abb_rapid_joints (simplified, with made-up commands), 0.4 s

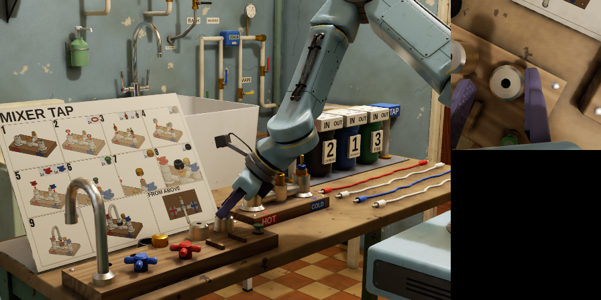R joints 17 52 47 133 -164 43 -70, 509 195 45, 53 36 -76, 57 -82 0, 50. Torso joints 536. Base. Camera -324 1041 399, 69 -69 -20, -71 -71 0
MoveAbsJ [16.9,51.8,46.8,132.9,-163.6,42.6,-69.6], v10, fine, tool0;
g_MoveTo 50.1;
Set_torso [536.3];
Set_base [0.0,0.0,0.0];

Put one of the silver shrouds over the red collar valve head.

MoveAbsJ [18.9,58.3,50.2,132.5,-163.7,48.5,-77.0], v80, fine, tool0;
Set_base [0.0,-0.1,0.0];
